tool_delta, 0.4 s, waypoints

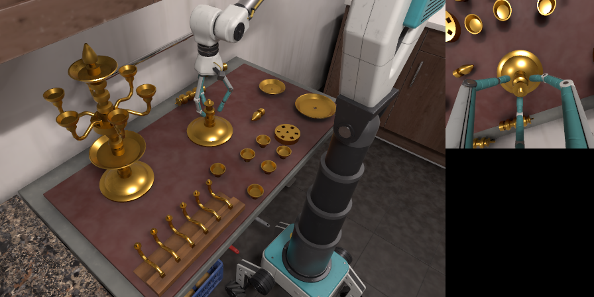R -40 679 871, -1 100 0, -100 -1 3, 51, tips 0 -32 199, 28 16 200, -27 16 199. Base. Camera 791, 0 70 71, 100 -1 0

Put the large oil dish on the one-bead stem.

R473478436500500500499t500500500i499500500m500500500
